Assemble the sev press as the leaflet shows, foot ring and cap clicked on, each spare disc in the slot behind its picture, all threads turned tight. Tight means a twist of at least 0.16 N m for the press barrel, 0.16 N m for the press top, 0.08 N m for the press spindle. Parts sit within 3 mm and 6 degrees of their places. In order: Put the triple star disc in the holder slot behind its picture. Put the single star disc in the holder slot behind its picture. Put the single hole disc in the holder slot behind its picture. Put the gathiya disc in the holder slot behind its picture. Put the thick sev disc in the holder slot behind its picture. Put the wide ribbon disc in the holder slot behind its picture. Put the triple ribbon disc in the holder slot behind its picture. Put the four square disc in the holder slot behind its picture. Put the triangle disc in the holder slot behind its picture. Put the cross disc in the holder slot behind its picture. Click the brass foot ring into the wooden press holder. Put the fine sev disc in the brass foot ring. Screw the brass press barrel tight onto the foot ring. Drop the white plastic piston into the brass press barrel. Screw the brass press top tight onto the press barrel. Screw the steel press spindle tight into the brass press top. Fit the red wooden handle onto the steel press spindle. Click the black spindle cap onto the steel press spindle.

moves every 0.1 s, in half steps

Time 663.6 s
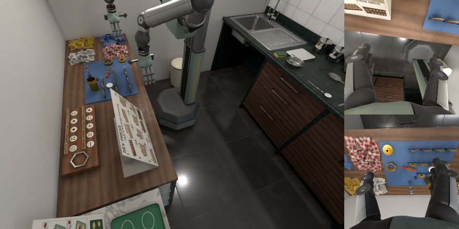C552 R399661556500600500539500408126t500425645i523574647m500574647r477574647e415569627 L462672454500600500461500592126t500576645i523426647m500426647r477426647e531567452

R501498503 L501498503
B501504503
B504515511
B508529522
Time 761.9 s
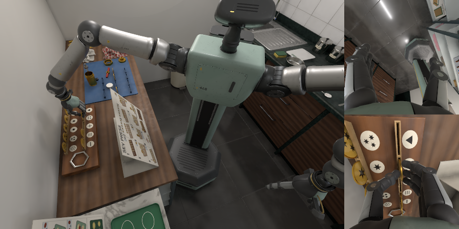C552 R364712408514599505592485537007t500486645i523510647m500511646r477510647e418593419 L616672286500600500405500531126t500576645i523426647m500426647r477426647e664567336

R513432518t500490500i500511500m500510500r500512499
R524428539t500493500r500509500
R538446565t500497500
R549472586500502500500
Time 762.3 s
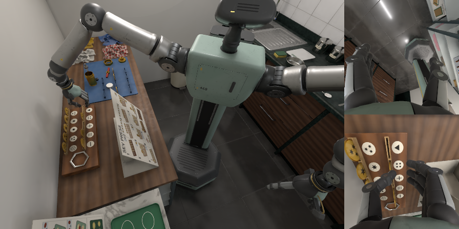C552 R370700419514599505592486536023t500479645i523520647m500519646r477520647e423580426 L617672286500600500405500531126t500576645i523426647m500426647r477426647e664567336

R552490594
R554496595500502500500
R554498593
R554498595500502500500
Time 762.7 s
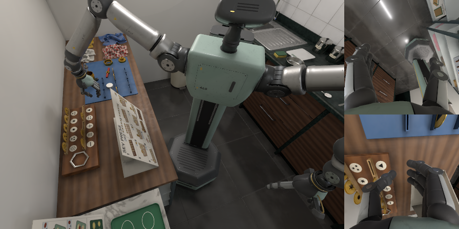C552 R380699437513599504593486535023t500479645i523520647m500519646r477520647e429572438 L616672286500600500405500531126t500576645i523426647m500426647r477426647e664567336

R554498595e524474527
R554498595500502500500
R554498597
R552500592500502500500
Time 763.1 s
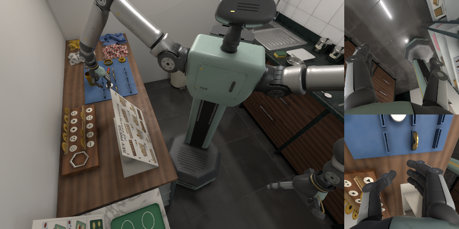C552 R393699460513599504593486534023t500479645i523520647m500519646r477520647e434567444 L616672286500600500405500531126t500576645i523426647m500426647r477426647e664567336

R549506588
R546514582500502502500
R535530560
R524542537
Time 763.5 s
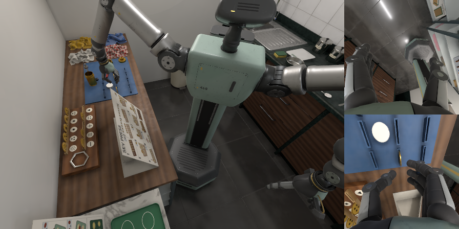C552 R402704475512599504594487533023t500479645i523520647m500519646r477520647e436568450 L617672287500600500405500531126t500576645i523426647m500426647r477426647e664567336

R511544519
R503536508
R502520502
hold
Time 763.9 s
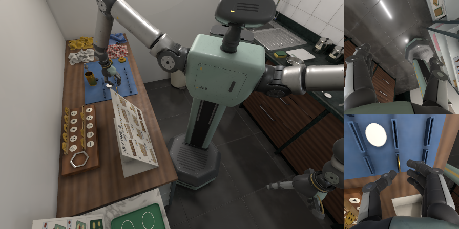C552 R402711477513599504594487533023t500479645i523520647m500519646r477520647e433574452 L616672286500600500405500531126t500576645i523426647m500426647r477426647e664567335

hold
hold
hold
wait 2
R500516500t500503500i500497500m500497500r500496500
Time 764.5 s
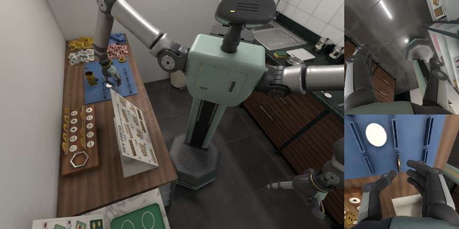C552 R402711476512599504594487533023t500479645i523520647m500519646r477520647e433574452 L616672286500600500405500531126t500576645i523426647m500426647r477426647e664567336

R500532500t500504500i500495500m500496500r500495500
R502538498t500504500i500495500r500494500
R502538500t500504500i500495500m500496500r500494500
R502532502t500504500i500495500m500496500r500494500
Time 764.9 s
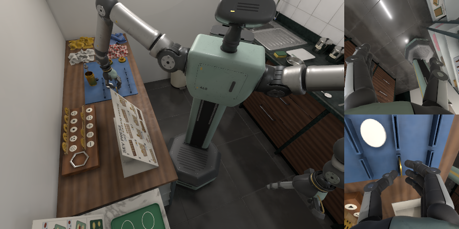C552 R402719476513599504594487533015t500483645i523515647m500516646r477514647e429580453 L616672286500600500405500531126t500576645i523426647m500426647r477426647e664567336

R502522502t500504500i500495500m500496500r500494500
R502510502t500504500i500495500m500496500r500494500
Rt500504501i500495500m500496501r500494500
Rt500504501i500495500m500496501
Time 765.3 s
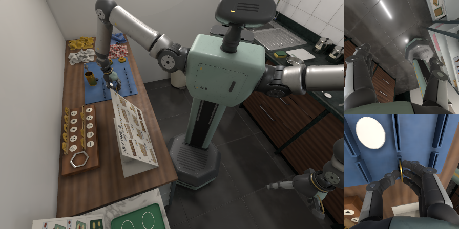C552 R402722476513599504594487533006t500487645i523509647m500511647r477507647e428583453 L616672286500600500405500531126t500576645i523426647m500426647r477426647e664567336

R502498500t500505500i500495500m500495500
Rt500506500m500494500
R502496502t500504498i500498499m500498499r500496498
R502478502t500507496i500496498m500498498r500494497
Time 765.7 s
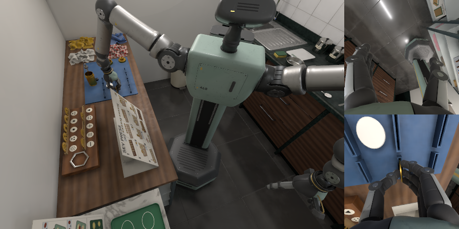C552 R402722476512599504594487533000t500489646i523507647m500507647r477506648e428582453 L616672286500600500405500531126t500576645i523426647m500426647r477426647e664567336

R502458502t500511494i500494497m500496497r500492496
R502436500r500493497
R497420496i500493497r500493497
R483414478
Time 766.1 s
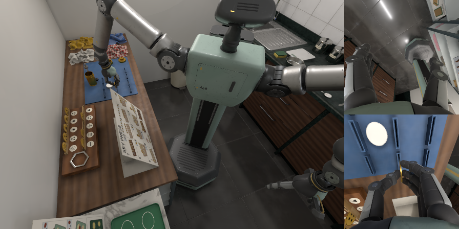C552 R401709476512599504594487533000t500490645i523506647m500506646r477505647e433572451 L616672286500600500405500531126t500576645i523426647m500426647r477426647e664567336

R468422460
R451450440
R437474426
R434492419500502498500
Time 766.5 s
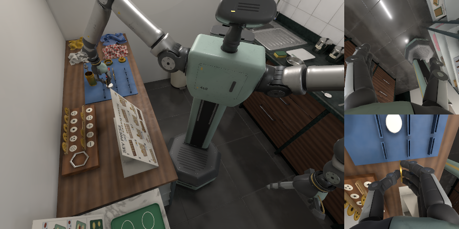C552 R393697465512599504594487533000t500490645i523506647m500506646r477505647e435567445 L617672286500600500405500531126t500576645i523426647m500426647r477426647e664567336

R434496421
R434496423
R436496420
R438496420
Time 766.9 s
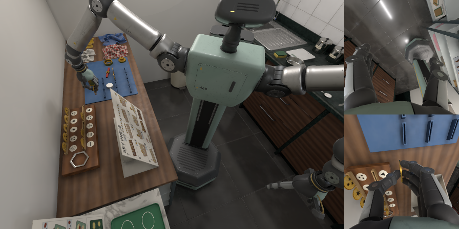C552 R376697445513599504594486532000t500490645i523506647m500506646r477505647e429573439 L616672286500600500405500531126t500576645i523426647m500426647r477426647e664567336

R436496420
R439502424
R446512433
R458526449498502502500
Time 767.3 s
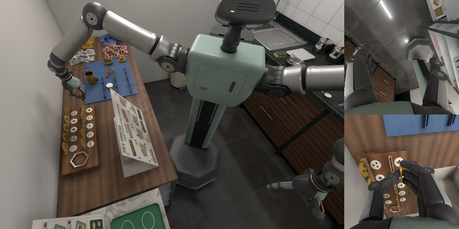C552 R362698428513599504594486532000t500490645i523506647m500506646r477505647e422582430 L616672286500600500405500531126t500576645i523426647m500426647r477426647e664567336

R475538469
R490540485
R497534496
R502518500
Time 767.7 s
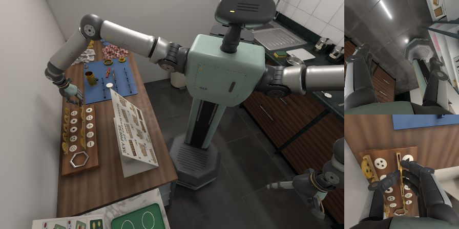C552 R358707424513599504594487531000t500490645i523506647m500506646r477505647e418591427 L616672286500600500405500531126t500576645i523426647m500426647r477426647e664567336

hold
hold
hold
hold
hold
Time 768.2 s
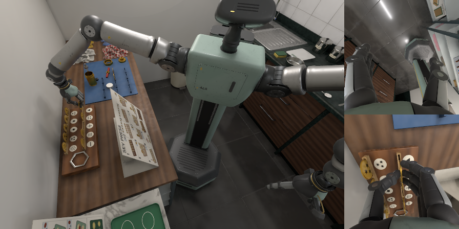C552 R358707423512599504594487531000t500490645i523506647m500506646r477505647e418591427 L616672286500600500405500531126t500576645i523426647m500426647r477426647e664567336

Ri500492496m500497499
hold
hold
hold
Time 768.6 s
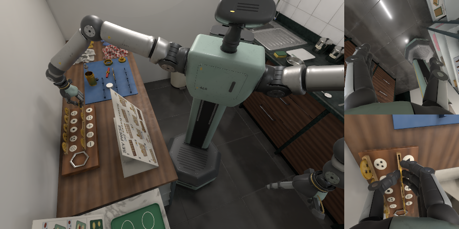C552 R358707423512599504594487531000t500490645i523506646m500506646r477505647e418591427 L616672286500600500405500531126t500576645i523426647m500426647r477426647e664567336

R505506505500498502500
R507516505499496504500
R507520505499498504500
R503520504
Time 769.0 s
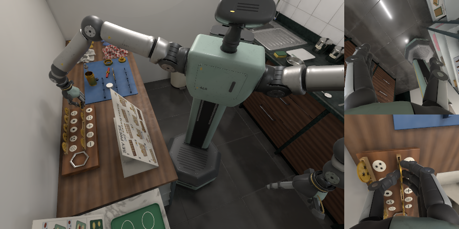C552 R359711424510599503594489533000t500490645i523506646m500506646r477505647e418592428 L616672286500600500405500531126t500576645i523426647m500426647r477426647e664567336

R502520502
R502518502
R502510502
hold
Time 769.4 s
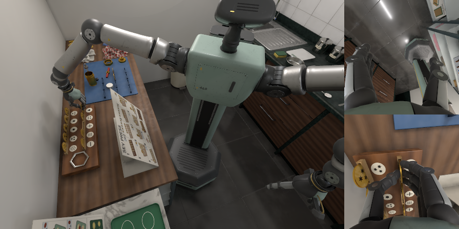C552 R358715424510599503594489533000t500490645i523506646m500506646r477505647e417595428 L616672286500600500405500531126t500576645i523426647m500426647r477426647e664567336

hold
hold
hold
R504496499
hold
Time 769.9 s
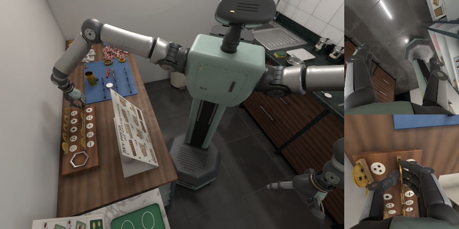C552 R359715424510599503594489533000t500490645i523506646m500506646r477505647e417595428 L616672286500600500405500531126t500576645i523426647m500426647r477426647e664567336

hold
hold
R502498500500498500500t500505498i500496499m500499500r500496499
R502498500500496500500t500501500i500499500m500499500r500499500
R502496502500496500500t500499500i500501500m500501500r500501500
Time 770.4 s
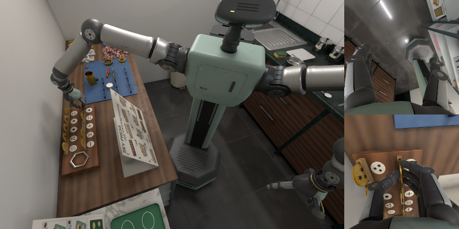C552 R359715424510599504593489534000t500490645i523506647m500507646r477506647e417595428 L616672286500600500405500531126t500576645i523426647m500426647r477426647e664567336

R502498502500496500500
R502498502500496500500t500499499i500501499m500501499r500501499
R502494502i500501500m500502500r500501500
R504476501t500495500i500505500m500505500r500505500
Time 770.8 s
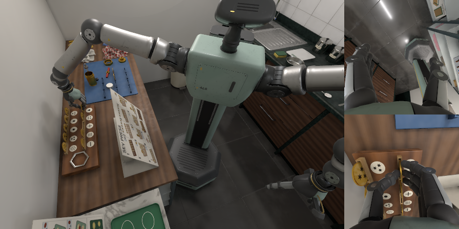C552 R359714424510599504593489536002t500488645i523508646m500508646r477507647e417595428 L616672286500600500405500531126t500576645i523426647m500426647r477426647e664567336

R507454505t500491500i500509500m500509501r500510500
R517442520t500490500i500511500m500511500r500512500
R530446540t500494500m500508500
R545462562500504500500
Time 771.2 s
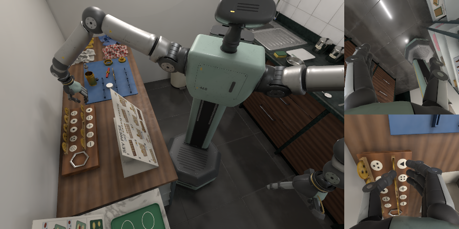C552 R363703430510599504593490536022t500479645i523519647m500519646r477519647e421584431 L617672286500600500405500531126t500576645i523426647m500426647r477426647e664567336

R555480577500506500500
R558494583500506498500
R558498583500506498500
R558498583500508498500
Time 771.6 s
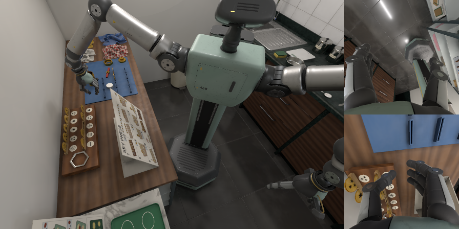C552 R376702448511599503594489531023t500479645i523520647m500520646r477520647e427576440 L616672286500600500405500531126t500576645i523426647m500426647r477426647e664567336

R558496581500508500500
R560498580502506500500
R560498582502506498500
R558498581500508498500
